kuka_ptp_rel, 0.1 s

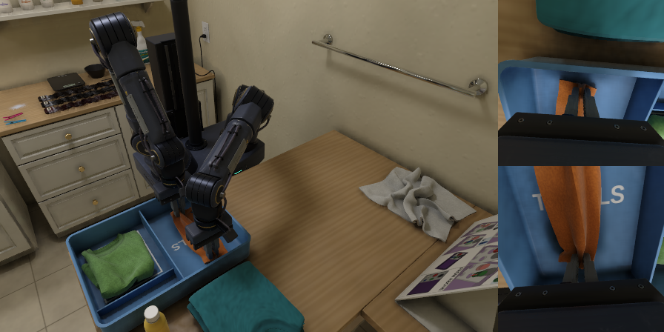R joints -53 14 -60 138 -14 34 6, 283 -235 29, 0 0 -100, 0 -100 0, 9. L joints -40 78 20 43 -34 78 59, 474 -236 28, 0 0 -100, -1 -100 0, 8. Torso joints 450. Base. Camera 966 -480 733, -64 48 -61, 60 80 0

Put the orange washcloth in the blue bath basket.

R: PTP_REL {A1 0.48, A2 0.27, A3 0.22, A4 0.14, A5 0.23, A6 -0.43, A7 -0.35}
R: GRIP(4.8)
L: PTP_REL {A1 0.03, A2 0.10, A3 -0.03, A4 0.04, A5 -0.01, A6 -0.14, A7 0.01}
L: GRIP(5.0)
